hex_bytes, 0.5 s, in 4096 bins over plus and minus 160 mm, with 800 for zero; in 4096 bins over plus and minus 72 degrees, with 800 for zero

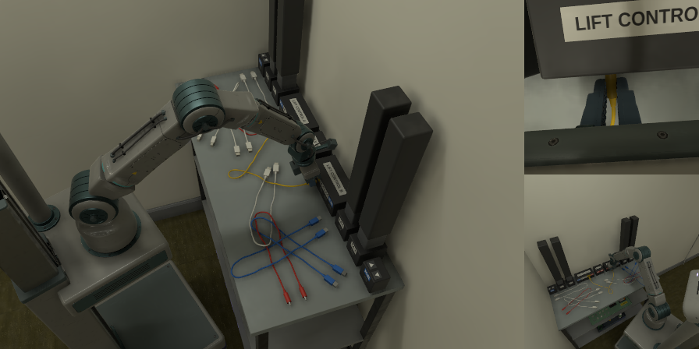R 152 1128 875, 24 97 8, 31 0 -95, 11. Base. Camera 1168, 0 78 62, 100 0 0

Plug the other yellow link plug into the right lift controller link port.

7B08077E9800800800FFF805800800
